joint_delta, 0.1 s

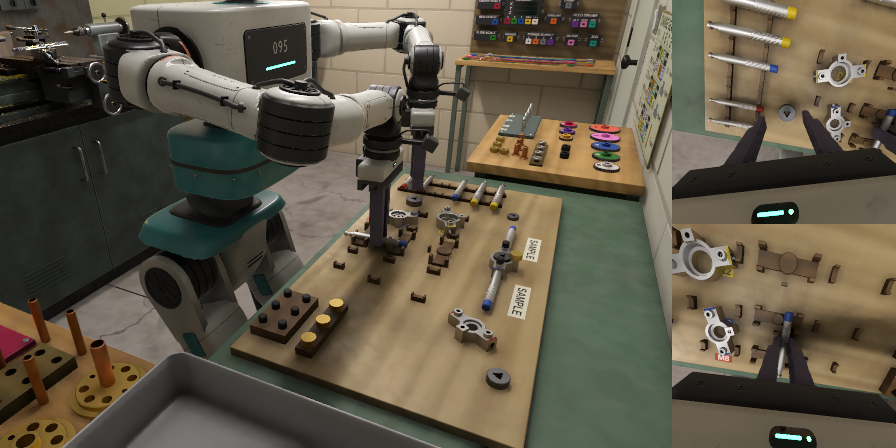R joints 84 14 -97 107 -98 84 -89, 352 3 35, 0 0 -100, 6 -100 0, 15. L joints 91 61 -96 128 -93 85 -92, 352 234 78, 0 0 -100, 36 -93 0, 68. Torso joints 357. Base. Camera 656 -789 483, -40 80 -45, 89 45 0

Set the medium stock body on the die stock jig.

R499502499501498499499491 L500500500500500500500500 B500500500
